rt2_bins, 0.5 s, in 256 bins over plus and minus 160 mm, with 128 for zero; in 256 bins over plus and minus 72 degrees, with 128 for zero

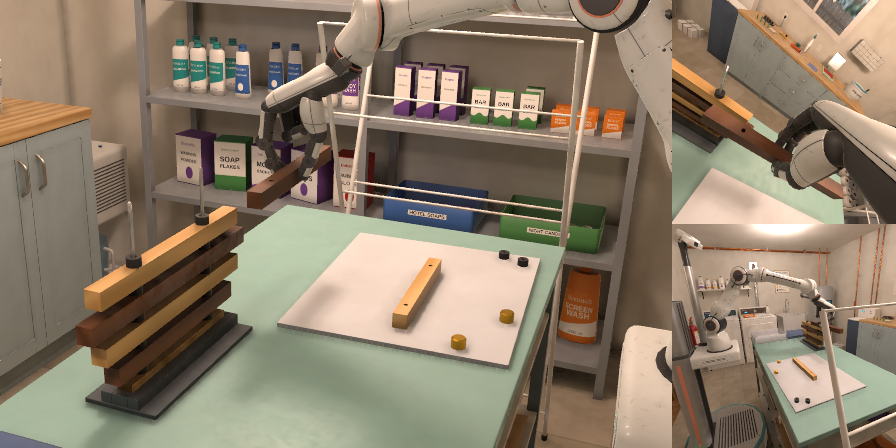R 766 -231 257, 1 0 -100, 100 -1 1, 20, tips 22 47 176, 34 88 178, 10 88 177, -15 60 80, -31 59 73. Base. Camera 221 1047 664, 32 -88 -34, -94 -35 2

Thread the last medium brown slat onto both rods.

0 148 192 194 128 128 127 246 128 128 128 128 128 128 128 128 128 128 128 128 128 128 128 128 128 128
